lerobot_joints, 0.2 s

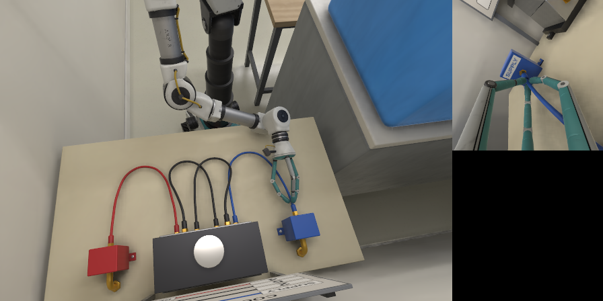R joints 34 13 -83 70 -42 -76 -69, 684 -41 908, 93 -27 -24, -23 7 -97, 7, tips 0 -10 200, 9 6 200, -7 5 201. Torso joints 507. Base. Camera 731 -354 1716, -35 21 -91, 42 90 5
{"j1.pos": 34.0, "j2.pos": 13.1, "j3.pos": -83.3, "j4.pos": 69.9, "j5.pos": -41.9, "j6.pos": -76.0, "j7.pos": -69.3, "grip.pos": 4, "thumb_x.pos": 0.0, "thumb_y.pos": -9.6, "thumb_z.pos": 200.5, "index_x.pos": 9.5, "index_y.pos": 5.8, "index_z.pos": 200.0, "middle_x.pos": -7.4, "middle_y.pos": 4.8, "middle_z.pos": 200.6, "t1.pos": 507.0, "forward.pos": 0.0, "left.pos": 0.0, "turn_left.pos": 0.0}

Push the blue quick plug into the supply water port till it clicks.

{"j1.pos": 35.6, "j2.pos": 13.5, "j3.pos": -83.7, "j4.pos": 69.4, "j5.pos": -40.5, "j6.pos": -75.2, "j7.pos": -69.2, "grip.pos": 0, "thumb_x.pos": 0.0, "thumb_y.pos": -5.6, "thumb_z.pos": 199.5, "index_x.pos": 6.5, "index_y.pos": 3.8, "index_z.pos": 199.0, "middle_x.pos": -3.4, "middle_y.pos": 1.8, "middle_z.pos": 199.6, "t1.pos": 505.9, "forward.pos": 0.2, "left.pos": -0.2, "turn_left.pos": 0.0}
